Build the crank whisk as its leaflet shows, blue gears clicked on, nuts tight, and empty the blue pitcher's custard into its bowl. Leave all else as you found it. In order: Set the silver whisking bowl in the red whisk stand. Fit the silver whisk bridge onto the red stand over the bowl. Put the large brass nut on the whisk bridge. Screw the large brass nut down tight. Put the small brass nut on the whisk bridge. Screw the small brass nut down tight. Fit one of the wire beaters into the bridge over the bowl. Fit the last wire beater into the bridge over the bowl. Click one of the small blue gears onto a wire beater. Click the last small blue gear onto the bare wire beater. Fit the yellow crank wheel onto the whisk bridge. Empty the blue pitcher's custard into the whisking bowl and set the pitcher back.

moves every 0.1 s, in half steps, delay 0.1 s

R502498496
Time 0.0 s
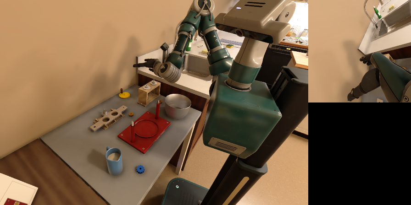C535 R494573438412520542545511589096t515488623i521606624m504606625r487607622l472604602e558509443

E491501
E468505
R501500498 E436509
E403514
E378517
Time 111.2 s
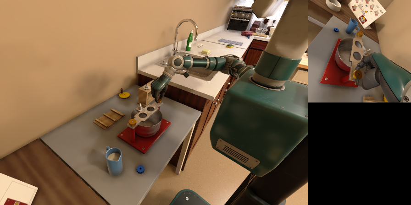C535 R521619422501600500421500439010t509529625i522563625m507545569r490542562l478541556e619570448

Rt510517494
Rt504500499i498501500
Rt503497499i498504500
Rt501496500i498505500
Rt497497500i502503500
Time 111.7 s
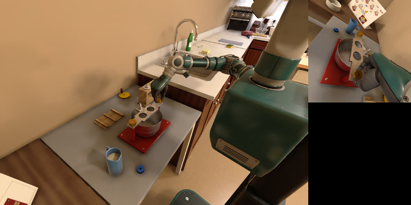C535 R521619422501600500421500439015t516526624i515566625m507545569r490542562l478541556e619570448

Rt490500500i509500500
Rt485505500i515496500
Rt485508500i514493500
Rt492509500i507492500
Rt502511499i498489498
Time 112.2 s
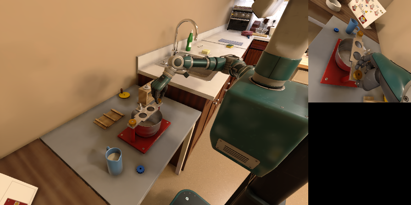C535 R521619422501600500421500439012t502528624i530565625m507545569r490542562l478541556e619570448

Rt510514498i493486496
Rt512515498i492486496
Rt513510499i494490497
Rt513510498i494491496
Rt514511497i494491495
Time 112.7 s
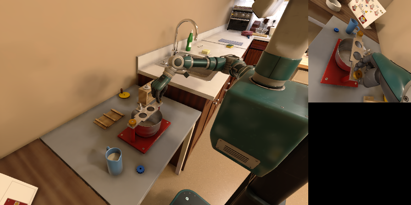C535 R522619422501600500421500439004t502533625i528558625m507545569r490542562l478541556e619570448

Rt514512496i494490495
Rt514514496i494489495
Rt513515495i494488495
Rt512516495i494487495
hold
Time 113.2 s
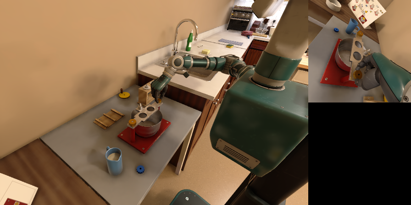C535 R521619422501600500421500439011t510528625i521563625m507545569r490542562l478541556e619570448

Rt508518494
Rt502499499i498503500
Rt501496499i499506500
Rt499496500i501505500
Rt493499500i507502500
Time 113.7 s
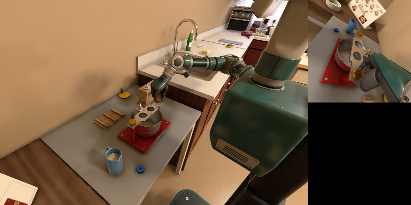C535 R521619422500600500421500439015t517526624i515567625m507545569r490542562l478541556e619570448

Rt486503500i513497500
Rt484507500i515493500
Rt489508500i510492500
Rt498510500i501491499
Rt508513499i494487497
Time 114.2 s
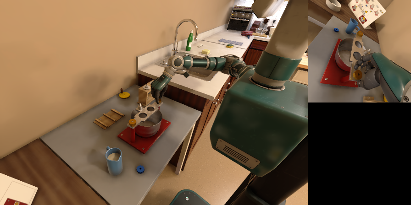C535 R521619422501600500421500439010t500530624i532563625m507545569r490542562l478541556e619570448

Rt512515498i492486495
Rt513510499i494490497
Rt513510498i494490496
Rt514510498i494490496
Rt514511497i494490495
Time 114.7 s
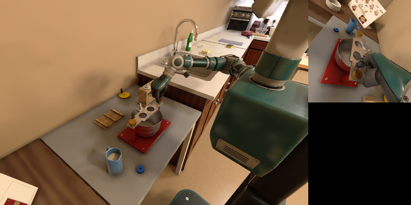C535 R521619422500600500421500439004t503533625i528559625m507545569r490542562l478541556e619570448

Rt514513496i493489495
Rt514514495i493489495
Rt514515495i494487495
Ri496486495
Rt509518494
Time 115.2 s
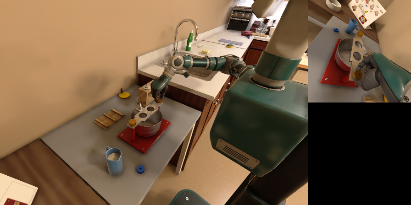C535 R521619422501600500421500439012t511528625i519564625m507545569r490542562l478541556e619570448

Rt503500499i498502500
Rt501497499i499505500
Rt500496500
Rt495498500i503503500
Rt488501500i510499500
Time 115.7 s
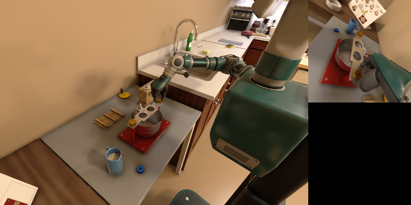C535 R521619422501600500421500439017t517525624i515568625m507545569r490542562l478541556e619570448

Rt484505500i515495500
Rt486508500i514493500
Rt495509500i506491499
Rt505512499i497488497
Rt511515498i492485496
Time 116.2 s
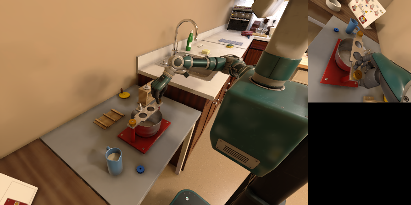C535 R521619422501600500421500439007t499531624i532562625m507545569r490542562l478541556e619570448

Rt514511499i493490497
hold
Rt514510498i494491496
Rt513511497i494490495
Rt513512496i493490495
